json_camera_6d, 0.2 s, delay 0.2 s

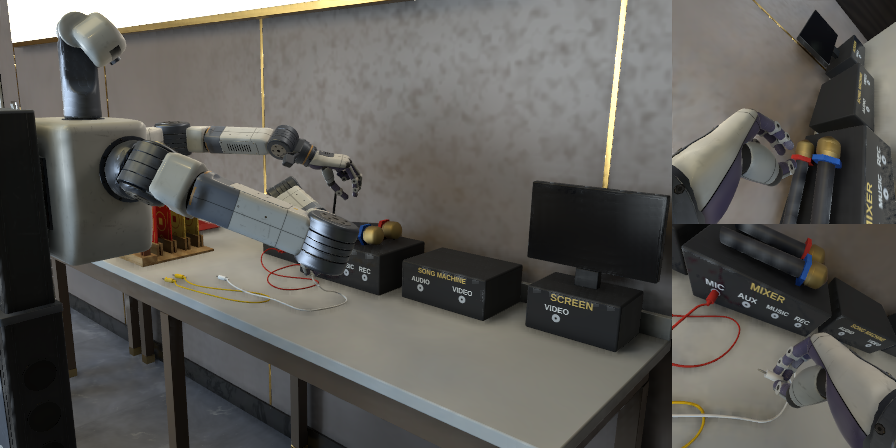R -62 114 1473, -16 95 28, 84 -2 54, 5, tips 15 38 124, 24 58 126, 7 57 125, -10 42 56, -22 42 51. L 37 -83 1597, 42 83 35, -90 36 25, 12, tips 16 -33 124, 24 -60 126, 6 -60 125, -10 -40 66, -22 -39 60. Base. Camera 1326, 0 -97 -22
{"right": {"position": [-0.062, 0.114, 1.473], "rotation": [-0.519, -0.320, 0.793, 0.841, -0.022, 0.541], "gripper": 0.005, "thumb": [0.015, 0.038, 0.124], "index": [0.024, 0.058, 0.126], "middle": [0.007, 0.057, 0.125], "ring": [-0.010, 0.042, 0.056], "little": [-0.022, 0.042, 0.051]}, "left": {"position": [0.037, -0.083, 1.597], "rotation": [-0.079, 0.424, -0.902, -0.902, 0.355, 0.246], "gripper": 0.012, "thumb": [0.016, -0.033, 0.124], "index": [0.024, -0.060, 0.126], "middle": [0.006, -0.060, 0.125], "ring": [-0.010, -0.040, 0.066], "little": [-0.022, -0.039, 0.060]}, "base": [0.000, 0.000, 0.000]}

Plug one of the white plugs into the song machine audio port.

{"right": {"position": [-0.062, 0.114, 1.474], "rotation": [-0.519, -0.319, 0.793, 0.841, -0.021, 0.541], "gripper": 0.000, "thumb": [0.017, 0.053, 0.119], "index": [0.022, 0.049, 0.123], "middle": [0.006, 0.050, 0.122], "ring": [-0.010, 0.043, 0.056], "little": [-0.021, 0.041, 0.051]}, "left": {"position": [0.037, -0.083, 1.598], "rotation": [-0.079, 0.423, -0.903, -0.902, 0.355, 0.246], "gripper": 0.012, "thumb": [0.015, -0.033, 0.124], "index": [0.024, -0.060, 0.125], "middle": [0.007, -0.061, 0.125], "ring": [-0.010, -0.040, 0.066], "little": [-0.021, -0.039, 0.060]}, "base": [0.000, -0.109, 0.001]}
